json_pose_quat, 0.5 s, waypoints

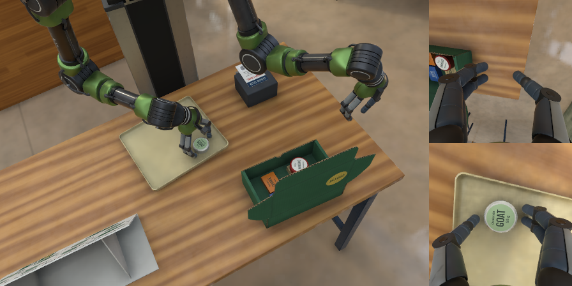R 290 28 24, 19 12 -97, 54 -84 0, 73, tips 0 -45 146, 12 44 147, -12 44 147. L 441 499 142, 1 -17 -98, -7 98 -17, 42, tips 0 31 146, 12 -29 147, -12 -29 147. Base. Camera 1009 -48 1141, -53 9 -84, 32 94 -10
{"right": {"position": [0.290, 0.028, 0.024], "rotation": [0.032, -0.954, -0.278, -0.108], "gripper": 0.073, "thumb": [0.000, -0.045, 0.146], "index": [0.012, 0.044, 0.147], "middle": [-0.012, 0.044, 0.147]}, "left": {"position": [0.441, 0.499, 0.142], "rotation": [0.001, -0.035, 0.996, -0.087], "gripper": 0.042, "thumb": [0.000, 0.031, 0.146], "index": [0.012, -0.029, 0.147], "middle": [-0.012, -0.029, 0.147]}, "base": [0.000, 0.000, 0.000]}

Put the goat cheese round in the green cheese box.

{"right": {"position": [0.290, 0.027, 0.022], "rotation": [0.033, -0.954, -0.277, -0.109], "gripper": 0.063, "thumb": [0.000, -0.041, 0.145], "index": [0.012, 0.039, 0.147], "middle": [-0.012, 0.039, 0.147]}, "left": {"index": [0.012, -0.029, 0.146]}}
